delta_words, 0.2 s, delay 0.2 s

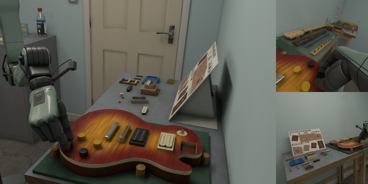R -183 416 601, 40 92 2, 1 1 -100, 10, tips 21 36 149, 21 75 151, 9 54 76, -14 51 68. Base. Camera 498, 2 39 92, 100 -5 0

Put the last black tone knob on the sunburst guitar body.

R right 1 down 3 away 1 close 10t501507498i501493498m500500500r500500500 B500500500
